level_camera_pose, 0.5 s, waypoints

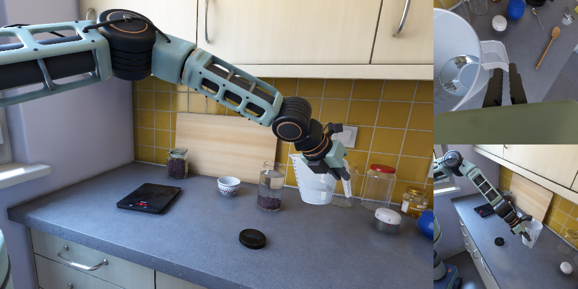R 336 184 497, 74 65 18, 48 -31 -82, 10. Camera 374, 1 21 98, 100 -5 0
R584546374574565518548469418010

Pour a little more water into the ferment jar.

R579537383582557504542444429000
